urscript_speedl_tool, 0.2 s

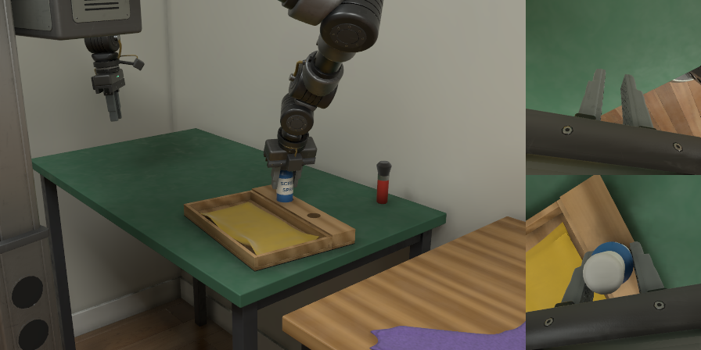R 49 476 1378, -11 90 42, 97 0 25, 38. L -407 375 1655, 9 100 -1, -9 0 -100, 20. Base. Camera 553, 0 32 95, 100 1 0

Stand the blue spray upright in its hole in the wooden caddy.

speedl(in_tool([-0.009, 0.000, 0.020, 0.00, 0.00, 0.00]), a=5) # right
rq_move(181) # right
speedl(in_tool([0.000, 0.000, 0.000, 0.00, 0.00, 0.00]), a=5) # left
rq_move(209) # left
set_base([0.000, 0.000, 0.00])
